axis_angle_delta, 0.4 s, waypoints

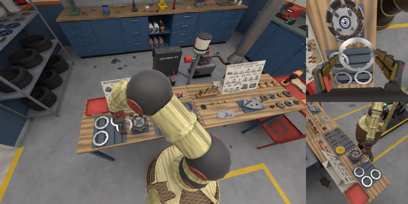R 410 330 116, 1 1 -100, -100 6 0, 120. Base. Camera 45 182 925, 55 -11 -83, -20 -98 0

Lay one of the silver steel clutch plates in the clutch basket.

position: 2.7 -9.6 0.6; rotation: -0.17 0.07 -0.98 2.8; gripper: 11.6
base: 0.0 0.0 0.0
